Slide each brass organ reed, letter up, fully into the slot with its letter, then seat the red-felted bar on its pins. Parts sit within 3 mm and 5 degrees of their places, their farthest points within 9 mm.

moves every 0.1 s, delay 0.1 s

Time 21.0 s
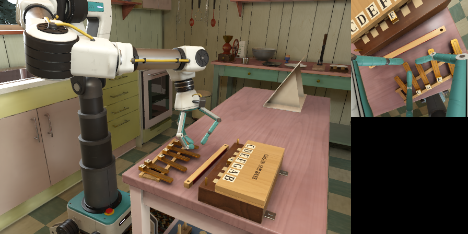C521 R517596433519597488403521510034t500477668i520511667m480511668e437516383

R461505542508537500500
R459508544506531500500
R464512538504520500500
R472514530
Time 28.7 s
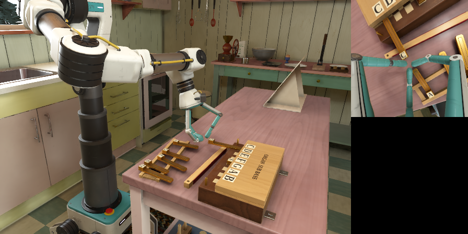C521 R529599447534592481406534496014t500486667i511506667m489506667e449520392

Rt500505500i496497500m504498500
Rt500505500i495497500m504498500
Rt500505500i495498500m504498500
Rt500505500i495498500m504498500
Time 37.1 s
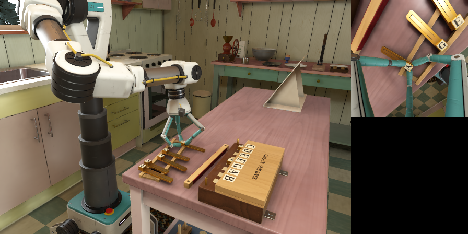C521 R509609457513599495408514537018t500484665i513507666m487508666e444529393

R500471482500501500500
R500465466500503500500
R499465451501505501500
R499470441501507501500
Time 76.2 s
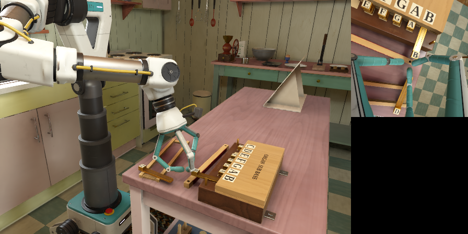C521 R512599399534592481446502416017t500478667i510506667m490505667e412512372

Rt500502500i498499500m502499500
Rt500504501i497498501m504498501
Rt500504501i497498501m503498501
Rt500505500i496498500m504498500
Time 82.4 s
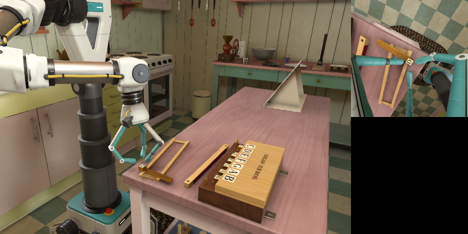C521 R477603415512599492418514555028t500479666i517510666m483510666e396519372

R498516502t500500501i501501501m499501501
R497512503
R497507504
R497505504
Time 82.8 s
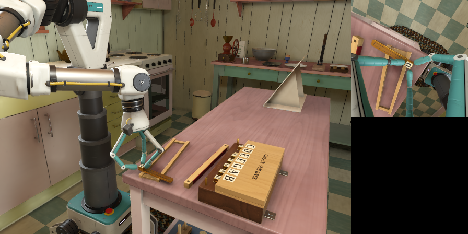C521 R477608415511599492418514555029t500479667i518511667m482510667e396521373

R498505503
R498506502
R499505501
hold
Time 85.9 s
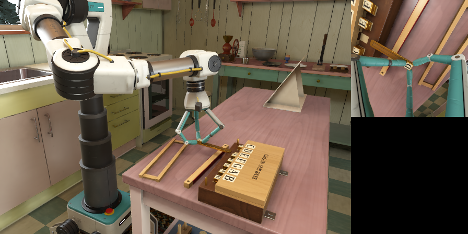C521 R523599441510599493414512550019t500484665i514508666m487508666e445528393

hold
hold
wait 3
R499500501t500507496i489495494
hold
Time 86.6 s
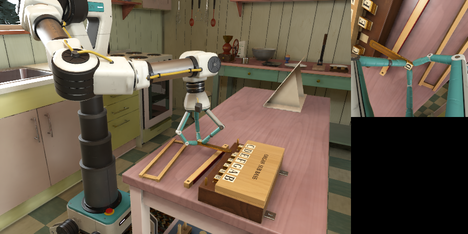C521 R524600441511599493414513550019t500484665i514508666m487508666e444528393

hold
R504499499
R509499496
R515499493500500500500
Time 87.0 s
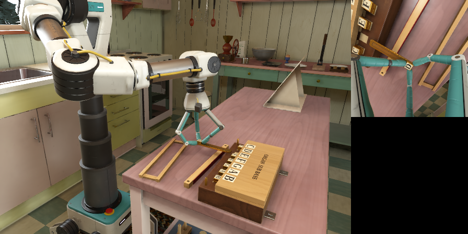C521 R524599441511599493414513550019t500484665i514508666m487508666e445528393

R518500490
R518500490
R515500491
R511500494
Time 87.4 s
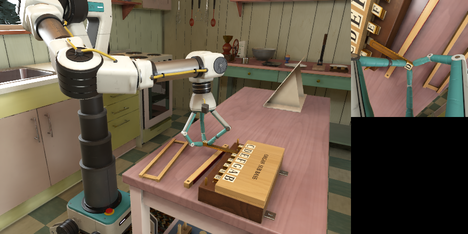C521 R529599438510599494414512550019t500484665i514508666m487508666e447527394

R507500497t500505498i492496496m508496496
Rt500502499i497498499m503499499
Rt500499500i500499500m500499500
Rt500498500i501500500m499500500
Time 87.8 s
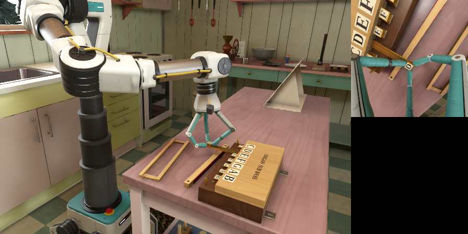C521 R531599437511599494414512550020t500484665i514509667m487509666e448526395

R501500500t500497500i502500500m498500500
Rt500497500i502501500m498501500
Rt500494501i505503500m494503500
Ri506503500m494503500
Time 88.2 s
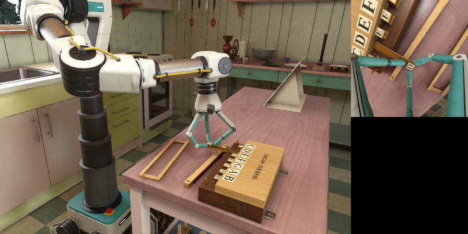C521 R532599437511599494414513550026t500481665i516510667m484510666e448526395

Rt500496502m495502501
Rt500498501m498501501
R499501501500496501500t500498501
R499501501498477502500
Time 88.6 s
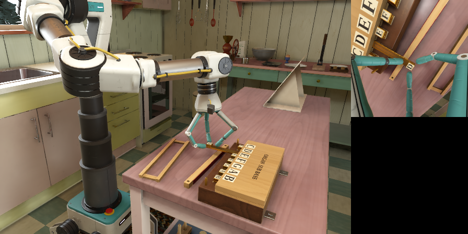C521 R532599437511599494414513550038t500475667i522513667m478512667e448526395

R500501501495455503500
R500500501493438504500
R499500502492432504500t500502500i498499500m502499500
R490500507490443501500t500503499i497498499m503498499
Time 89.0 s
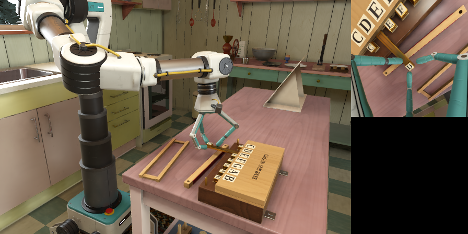C521 R532599437511599493401511505038t500475667i522513667m478512667e449522394

R480500513489458496500t500502500i499499500m502499500
R476501516489470492500t500504501i496498501m504498501
R478501514490478491500t500507501i494497501m506497501
R487501510493485493500t500505500i492495500m504498500
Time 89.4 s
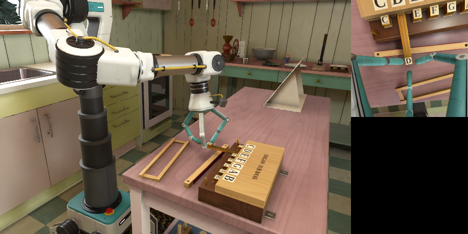C521 R527599439519597488410512457029t500479668i518510667m482510668e446520390

R495501504t500505500i496497500m505497500
Rt500501499i500500499m501499499
Rt500504498i497498498m505497498
Rt500502500i498499500m502499500
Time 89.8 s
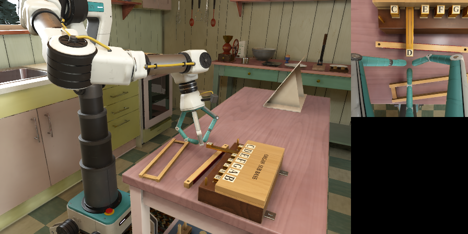C521 R526599440525596486416515448017t500485667i513507667m487507667e444520389

Rt500502499i498499499m502499499
Rt500505498i495497498m506497497
Rt500504501i497498501m504498501
Ri498499502
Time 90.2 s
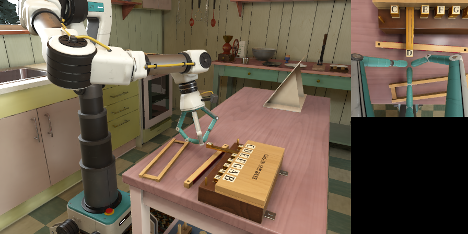C521 R526599440525596486416514448006t500490665i508504665m493504665e444520389

Rt500503502i497499502m502498502
Rt500505500i496498500m504497500
Rt500505500i496498500
Rt500503498i497498498m504498498
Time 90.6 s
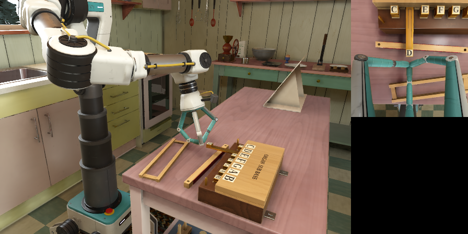C521 R526599440525596486416514448000t500494668i506503668m495503668e444520389

R501501501t500503498i496498498
R508501496
R516501491m505498498
R523500487
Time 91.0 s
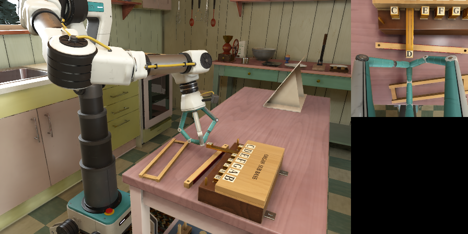C521 R527599439525596486416514448000t500494668i505503668m495503668e445520389

R527500485
R530500483t500504498i495496497m506496497
R532500481t500507495i491493494m510494493
R532500480t500510493i487491491m513492490
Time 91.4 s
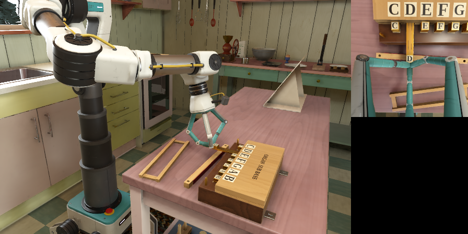C521 R536599435525596486416514448000t500496667i504504667m496503668e448519391

R532500481i488491492m513492491
R532500481
R531500481
R528501483
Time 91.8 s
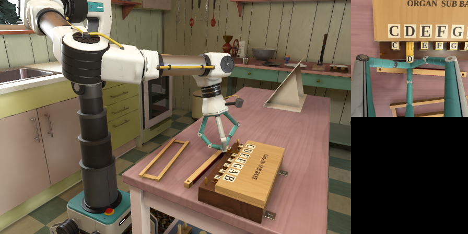C521 R545599429525596486416514448000t500497666i504504667m496503667e452519394

R524502486
R519503489
R516503491
R512504492
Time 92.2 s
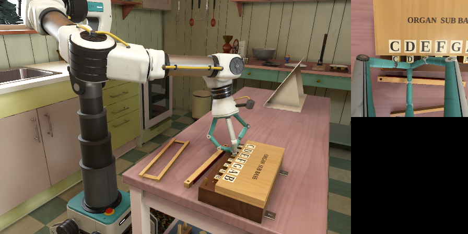C521 R550599427525596486416514448000t500498665i503506666m495504667e455518396

Rt500507496
hold
hold
hold
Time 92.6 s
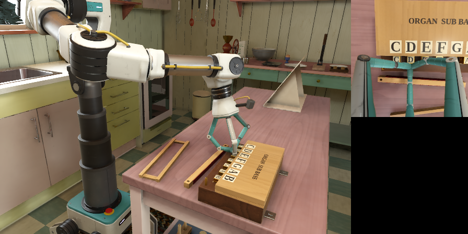C521 R550599427526596485416514448000t500499664i503507666m495505666e455518396

R499504498
R490502504501501501500
R487492505502501502500
R486480506503500504500
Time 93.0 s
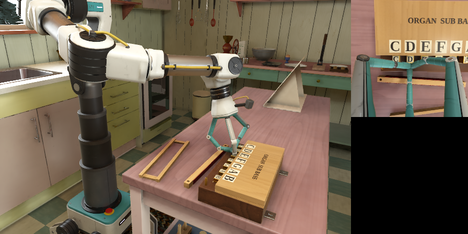C521 R549599427525596485416514448000t500497665i504504667m495502667e453518395

R485469505505500508500
R484464504508500513500
R482468503509500516500
R480471503510500517500
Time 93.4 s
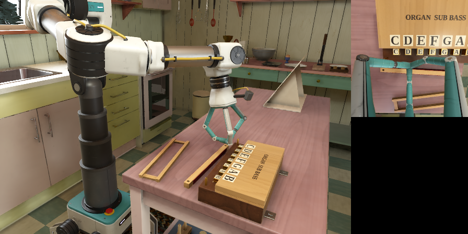C521 R544589428515599492414508449000t500497666i504504667m495502667e454514393

R478477504509500514500
R479482503507500511500
R485490502504500507500t500504498i493494496m508495495
R492495502t500500501i498497499m504499499
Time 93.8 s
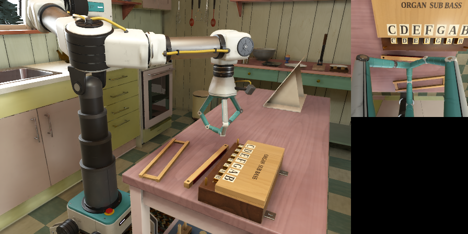C521 R536583429501600500414501449000t500496666i504504667m495502667e454511393

Rt500500499i498498499m503499499
Rt500501499
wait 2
Rt500498503i500500502m501500502
Rt500479520i516509519m485510519
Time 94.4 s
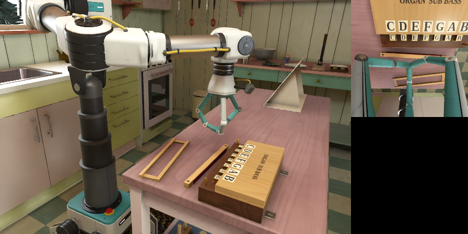C521 R536583429500600500414500449000t500494667i505504668m495503668e454511393

Rt500445532i546526532m455527532
Rt500424525i561535526m439535526
Rt500439508i551529509m448530509
Ri526515500m473515499
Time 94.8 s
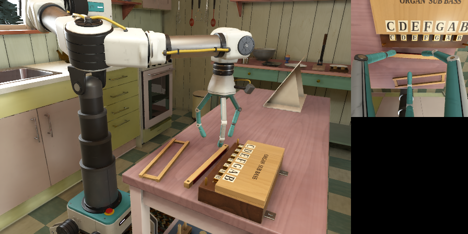C521 R536583429500600500414500449135t500421701i561536702m439536703e454511393

Ri515508498m485508497
Rt500498500
hold
R498501501t500506500i494497500m506497500
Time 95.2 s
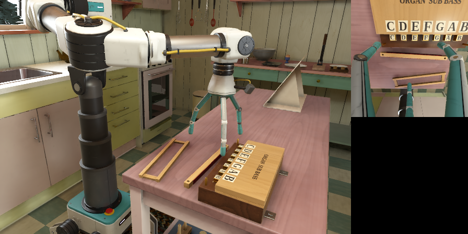C521 R536583429500600500414500449175t500404699i583548700m417548700e454511393

R497502501t500512500i490494500m510494500
R495504501t500511500i491495500m510494500
R494505501500501500500t500511500i491495500m509494500
R492507502t500511500i491495500m510494500
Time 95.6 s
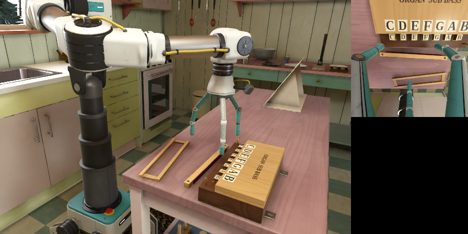C521 R535583429500600500414500449154t500417700i572542700m429541700e453512392

R491508502500502500500t500511500i491495500m510495500
R489510502500502500500t500511500i491495500m510495500
R487511502500503500500t500511500i491495500m510494500
R486513502500503500500t500511500i491495500m510494500
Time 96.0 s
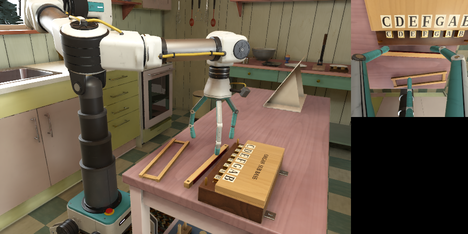C521 R532586429500600500413500451124t500432700i560535700m442534700e451513391

R485513502500503500500t500511500i491494500m510494500
R486513502t500511500i491494500m510494500
R488513502499502500500t500511500i491494500m510494500
R491513501t500512500i490495500m510494500
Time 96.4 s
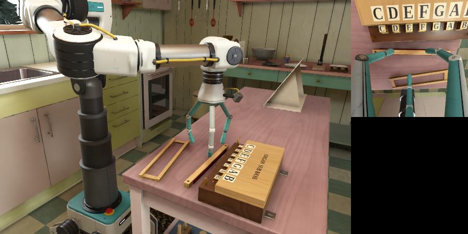C521 R527590429500600500411500454094t500448700i548527700m455526700e448515389

R494512501t500512500i490495500m510494500
R496510502t500512500i490494500m511494500
R497508502t500512500i490494500m511494500
Rt500506500i489494500m505497500
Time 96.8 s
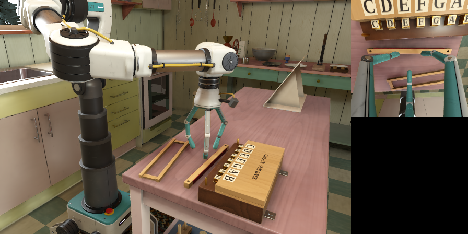C521 R526593429500600500411500455063t500464700i535520700m469518700e447517389

R499503501t500506500i491495500m505497500
hold
Rt500504499i496498499m505497499
Rt500501500i499499500m501499500
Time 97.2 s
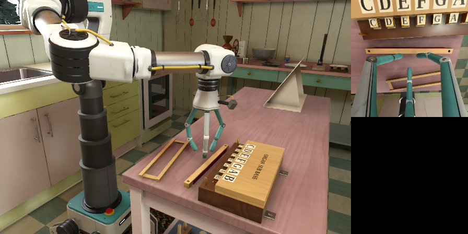C521 R525594429500600500411500455045t500472700i525514700m475514700e446517389

hold
hold
R506502497
R512504493
R516509491
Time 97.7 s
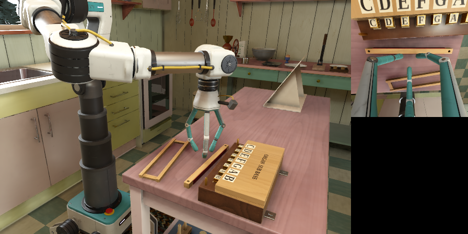C521 R526594429500600500411500455043t500472700i524514700m476514700e447517389

R515514491501501500500
R510519493
R505522497
R502519499
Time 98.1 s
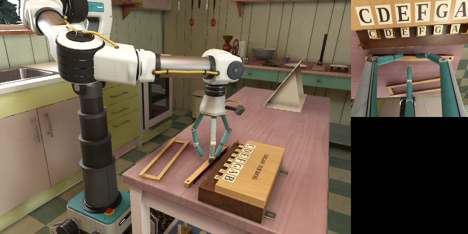C521 R531598426499600501411500455043t500472700i524514700m476514700e449519392

R500514501
hold
R500504501
hold
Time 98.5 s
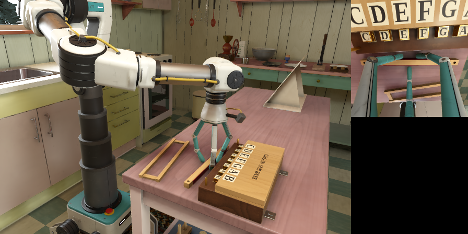C521 R531603426500600501411500455043t500472700i524514700m476514700e449520392

Rt500504500i497498500m503499500
Rt500506500i495497500m505497500
Rt500506500i495497500m505497500
Rt500502499i498499499m502499499
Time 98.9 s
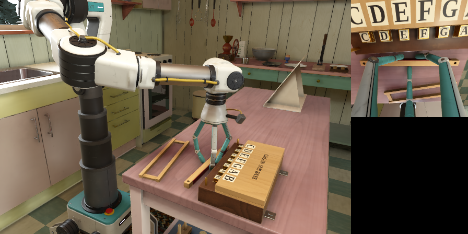C521 R531603426500600501411500455034t500477700i520512700m480512700e449520392

Rt500508498i490494497m510495497
Rt500512496i485491495m515492495
R499498501t500516495i481490493m520488493
R500489500t500511497i487496496m516489494
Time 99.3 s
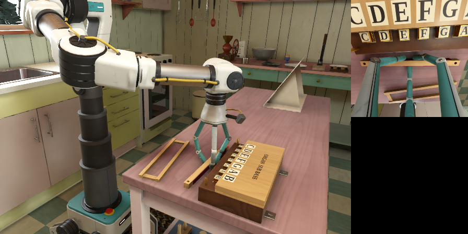C521 R531603426500600501411500455021t500484698i513505698m483511699e449520392

R501477499499499500500t500505499i492502499m512490496
R504462495499498500500t500501500i496506500m509491497
R507451490500496500500t500499501i498507501m507493498
R513448480500496500500t500498501i500506501m506495498
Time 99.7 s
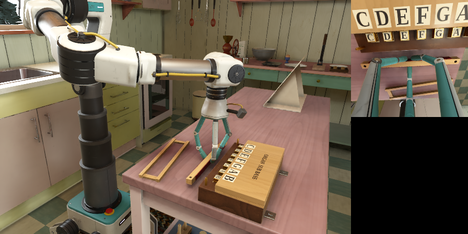C521 R532595425500600500411500454020t500486698i512505698m481510700e450516391

R518453471500496500500i501502500m506498498
R520469469500497500500t500498500i502502500m505498498
R518486472i502502501m504498499
R512498482t500498501i502504501m502498500
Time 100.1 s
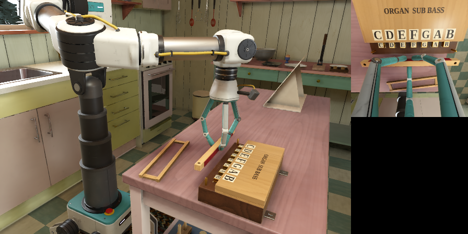C521 R537582416500600501413500451023t500483698i514506698m481511699e452509391

R506502490m501499500
Rt500499500
Rt500499500i500501500
R500501501m501500499
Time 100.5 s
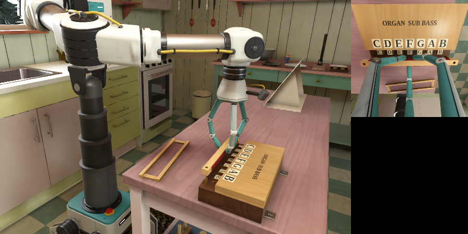C521 R540582412500600501413500450027t500482699i516509699m481511700e453509391

Ri499499500
Rt500501500i499500500m504498499
Rt500503499i497499499m506497498
hold
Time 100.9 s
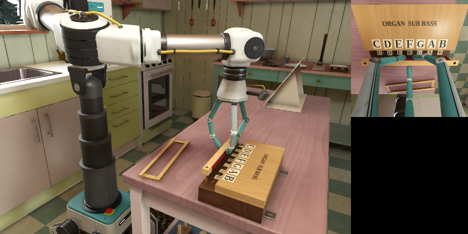C521 R540582412500600501413500450026t500481699i516508699m481511699e453509391

R500503501498500501500m505497499
R501505501497500501500
R501507501
R501507501498501501500
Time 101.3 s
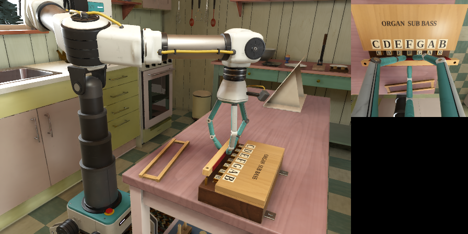C521 R540583412499600499413498450025t500482699i516508699m482511700e454509392

R500507501t500501500i498500500m504497499
R499508501i499501500m503498499
R499510501500500500500t500500501
R499511501i499501500
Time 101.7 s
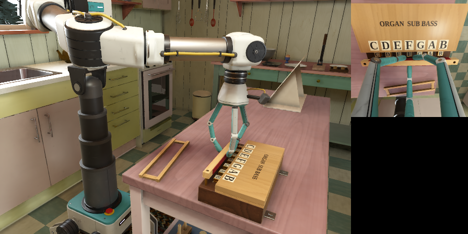C521 R540586412498600498413497451026t500482699i516508699m482511700e455510393

R499509501m503498499
Rt500500499m502498499
Ri500501500
Rm502499500
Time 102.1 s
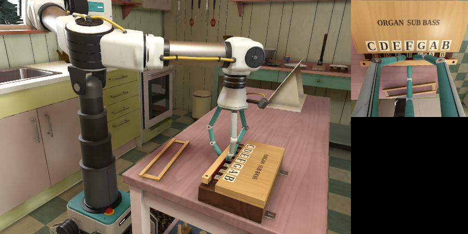C521 R540588412498600498413497451027t500481699i516509699m481511699e454511393

hold
Rt500503500i496499499m505497499
Rm506497498
R500502501i497499499m505498498
R500503501t500501500i499500500m503498499
Rt500500499m501499500
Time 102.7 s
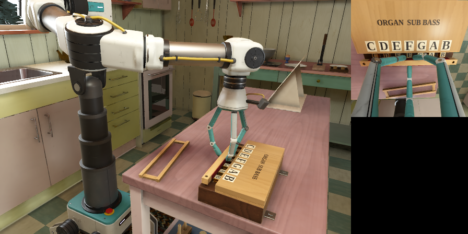C521 R540588412498600498413498451025t500482699i516508699m482511700e454511393

Rt500499500i501500500m499500500
Rt500499500i501501500m499501500
Rt500498500i502501500m498501500
Rt500497500i503502500m498501500
Rt500495500i504503500m497502500
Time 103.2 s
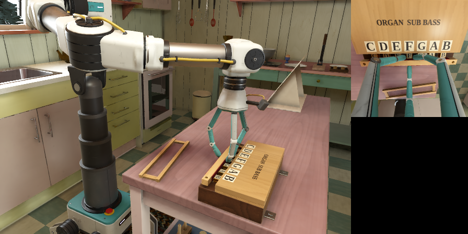C521 R540589412498600498413498451030t500480699i517509699m479512700e454511393

Rm499501500
hold
Ri501501500
hold
R499494502
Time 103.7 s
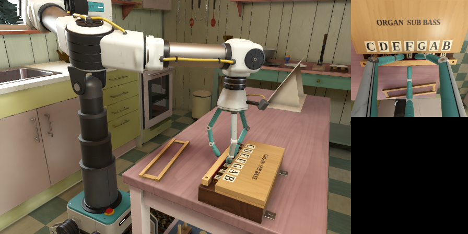C521 R540589412498600498413498451037t500476699i521512699m478513700e455511393

R499487502
R497484503501500499500
R493486505
R489492507501500499500
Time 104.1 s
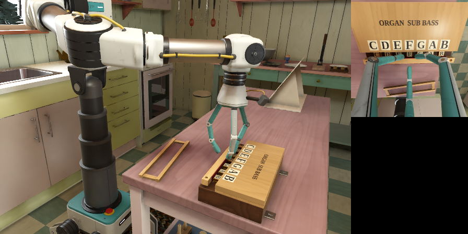C521 R539585412499600499413498451038t500476699i521512699m478513700e454510392

R487499509501500499500
R490506507
R493511505
R497513503
